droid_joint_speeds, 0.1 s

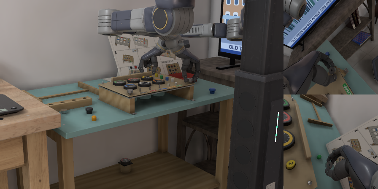R joints 31 71 -85 55 86 -48 -24, 655 -143 61, 0 0 -100, 74 67 0, 18, tips 15 29 124, 24 62 126, 7 63 125, -10 42 56, -22 42 51. L joints 3 82 -100 82 98 -45 -25, 379 -158 93, 1 1 -100, 15 99 1, 23, tips 15 -27 125, 24 -65 125, 6 -65 125, -10 -43 56, -22 -41 51. Torso joints 573. Base. Camera -844 1020 500, 77 -58 -27, -60 -80 1

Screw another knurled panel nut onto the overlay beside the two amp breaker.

[0.21, 0.22, 0.04, 0.40, 0.11, -0.24, 0.04, 0.96, 0.000, 0.000, 0.000, 0.000, 0.000, 0.000, 0.000, 0.000, 0.000, 0.000, 0.000, 0.000, 0.000, 0.000, 0.000, 0.05, 0.26, -0.02, 0.10, 0.24, -0.02, 0.02, 0.69, 0.000, 0.000, 0.000, -0.001, -0.009, 0.000, 0.000, 0.000, 0.000, -0.002, 0.007, 0.019, -0.006, 0.005, 0.015, 0.009, 0.000, 0.000, 0.00]
